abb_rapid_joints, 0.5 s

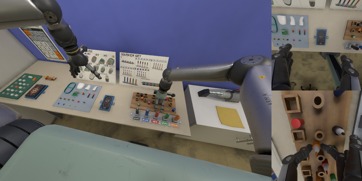R joints 93 14 -126 87 -55 5 -19, 535 -93 39, 0 0 -100, -100 -4 0, 19, tips 0 -20 145, 23 89 140, 0 17 147, -23 83 142. L joints 146 60 -138 116 -82 23 -133, 447 378 329, 0 0 -100, 0 -100 0, 126, tips 0 76 145, 23 -74 147, 0 -74 147, -23 -74 147. Torso joints 815. Base. Camera 127 17 711, 57 12 -81, 21 -98 0
T_ROB_R: MoveAbsJ [93.3,14.3,-126.4,86.7,-54.6,4.8,-19.3], vmax, fine, tool0;
T_ROB_R: g_MoveTo 18.6;
T_ROB_R: Set_thumb [0.0,-19.7,144.8];
T_ROB_R: Set_index [23.0,89.4,139.7];
T_ROB_R: Set_middle [0.0,16.5,146.7];
T_ROB_R: Set_ring [-23.0,83.5,142.2];
T_ROB_L: MoveAbsJ [146.4,60.0,-138.1,116.3,-82.3,23.5,-133.4], vmax, fine, tool0;
T_ROB_L: g_MoveTo 126.1;
T_ROB_L: Set_thumb [0.0,75.7,144.9];
T_ROB_L: Set_index [23.0,-74.0,146.6];
T_ROB_L: Set_middle [0.0,-74.0,146.6];
T_ROB_L: Set_ring [-23.0,-74.0,146.6];
Set_torso [814.8];
Set_base [0.0,0.0,0.0];

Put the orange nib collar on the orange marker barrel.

T_ROB_R: MoveAbsJ [101.3,21.9,-120.7,99.3,-62.4,5.9,-3.4], vmax, fine, tool0;
T_ROB_R: g_MoveTo 3.4;
T_ROB_R: Set_thumb [0.0,-13.8,142.8];
T_ROB_R: Set_index [23.0,90.0,139.3];
T_ROB_R: Set_middle [0.0,8.0,143.7];
T_ROB_R: Set_ring [-23.0,82.8,142.6];
T_ROB_L: MoveAbsJ [146.5,59.9,-138.0,116.3,-82.4,23.6,-133.3], vmax, fine, tool0;
Set_torso [813.4];
Set_base [0.1,0.2,0.0];
